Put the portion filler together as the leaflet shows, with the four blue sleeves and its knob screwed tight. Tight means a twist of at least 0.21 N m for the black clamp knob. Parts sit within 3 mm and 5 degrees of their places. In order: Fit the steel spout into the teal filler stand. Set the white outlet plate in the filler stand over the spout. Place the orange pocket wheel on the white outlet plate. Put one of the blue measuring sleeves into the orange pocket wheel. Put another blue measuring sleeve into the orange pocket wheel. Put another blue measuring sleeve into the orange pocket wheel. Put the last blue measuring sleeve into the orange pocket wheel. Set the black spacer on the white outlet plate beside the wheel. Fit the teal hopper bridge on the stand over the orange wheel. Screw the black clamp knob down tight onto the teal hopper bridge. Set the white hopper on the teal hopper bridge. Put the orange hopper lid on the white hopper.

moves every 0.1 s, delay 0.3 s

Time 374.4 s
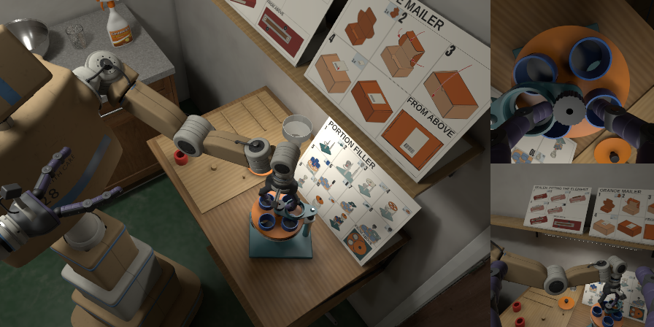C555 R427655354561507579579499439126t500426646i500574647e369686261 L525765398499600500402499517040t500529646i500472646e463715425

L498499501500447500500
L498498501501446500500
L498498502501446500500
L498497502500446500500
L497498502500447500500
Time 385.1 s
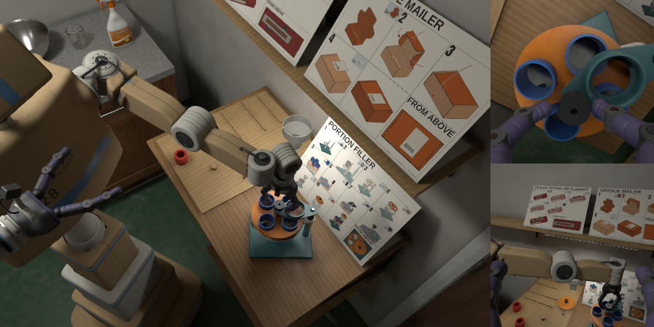C555 R427655354561507579579499439126t500426646i500574647e369686261 L525765398500600500590500456040t500528646i500472647e466696416

Lt500494500i500505500
Lt500499500i500505500
Lt500494498i500507498
Lt500484494i500521492
Lt500474488i500534483
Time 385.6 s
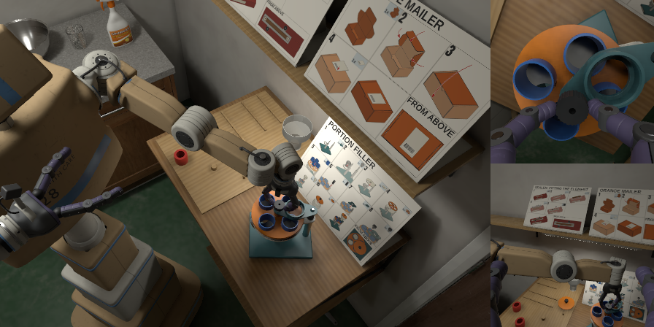C555 R427655354561507579579499439126t500426646i500574647e369686261 L526765398500600500590500456027t500522647i500478647e466696416

Lt500472486i500537480
Lt500472487i500537480
L496498502500502499500
L496498502500510499500
L496498502500520500500
L496498502500534500500
L496498502500545500500
L496498502500549500500e499511503
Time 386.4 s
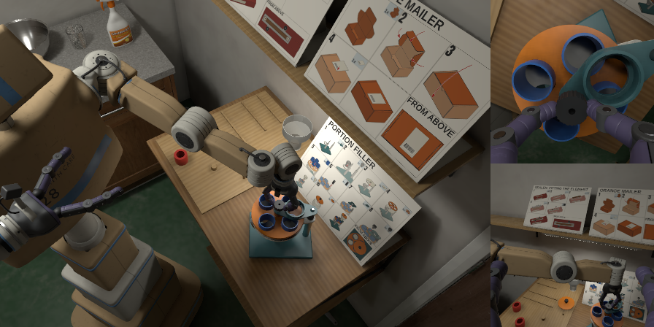C555 R427655354561507579579499439126t500426646i500574647e369686261 L526765398500600500587500451024t500520646i500480646e466697416

L496498502500548500500e499515505
L496498502499540500500e499511504
L497498502499531500500e500507504
L497498502500527500500
L497498502500525500500
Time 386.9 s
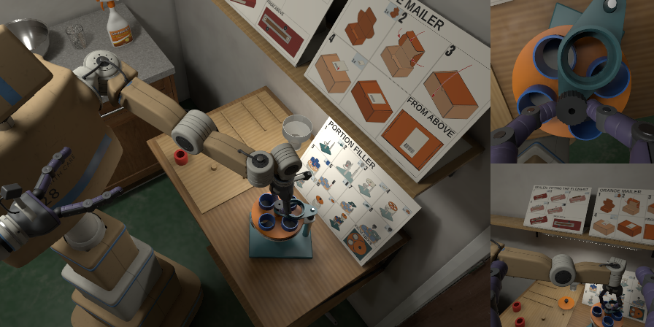C555 R427655354561507579579499439126t500426646i500574647e369686261 L526765398500600501529500404024t500520646i500480646e465701417

L497498502500525500500
L497498502500525500500
L497498502499525500500
L497498502499523500500
L497498502500515500500
